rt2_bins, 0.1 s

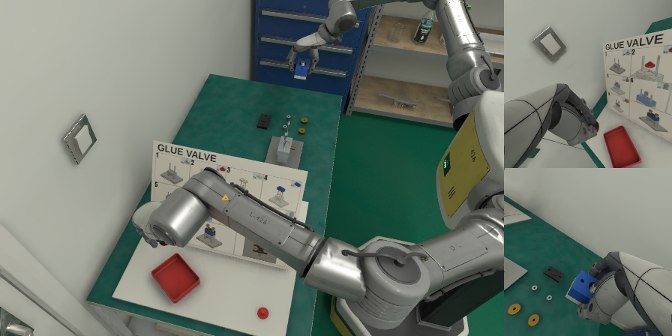R 605 -407 193, 0 9 -100, 100 0 0, 37, tips 14 23 134, 25 76 135, 7 76 135, -11 76 131. L 810 384 244, -1 0 -100, -90 44 1, 2, tips 17 -40 134, 25 -58 135, 6 -59 136, -11 -53 132. Base. Camera 537 730 963, 13 -63 -77, -97 -23 2

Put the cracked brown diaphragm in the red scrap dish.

0 128 128 128 128 128 128 201 128 128 128 128 128 128 128 128 128 128 128 128 128 128 110 128 128 128 255 128 128 128 128 128 128 128 128 128 128 128 128 128 128 128
